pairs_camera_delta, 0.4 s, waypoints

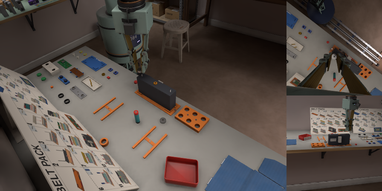R -15 -123 772, 9 70 71, 96 12 -25, 22. Base. Camera 606, -9 -70 -71

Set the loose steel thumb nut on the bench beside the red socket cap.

position x=-50 y=+0 z=+22 rotation rx=+3.2 ry=+23.1 rz=+22.8 grip=-6 | base forward=+0 left=+0 turn_left=+0.0
